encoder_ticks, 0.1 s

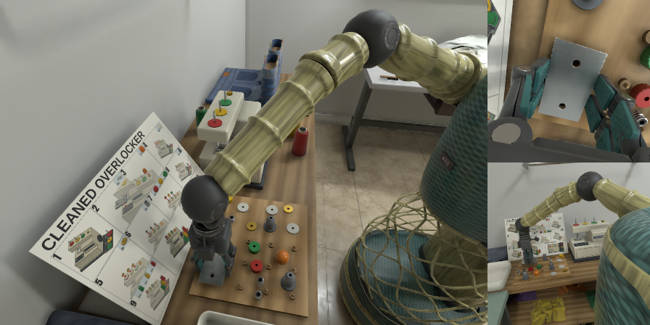R joints 118 -20 34 57 -23 -63 142, 834 276 23, -1 0 -100, -99 13 1, 57. Torso joints 469. Base. Camera 750 582 617, 4 -75 -66, -100 -5 0
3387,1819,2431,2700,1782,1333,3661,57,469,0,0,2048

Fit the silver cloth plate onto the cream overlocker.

3400,1822,2434,2703,1787,1325,3659,51,470,0,0,2048
